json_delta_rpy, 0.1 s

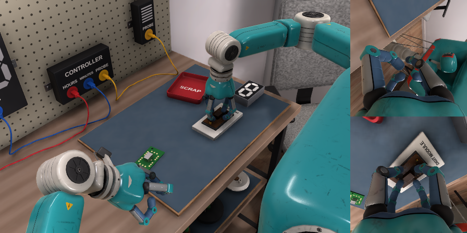R 431 -212 47, 0 1 -100, -100 8 0, 33, tips 0 -23 123, 25 0 124, 0 23 123, -25 0 124. L 340 160 137, -32 -67 -67, 44 -73 52, 6, tips 0 0 123, 20 0 91, 0 -19 91, -20 0 91. Base. Camera 44 480 696, 48 -60 -64, -80 -60 -3

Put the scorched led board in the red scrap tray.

{"right": {"grip": 0.27, "index": {"index_x": -1.2, "index_y": 0.0, "index_z": 0.1}}}
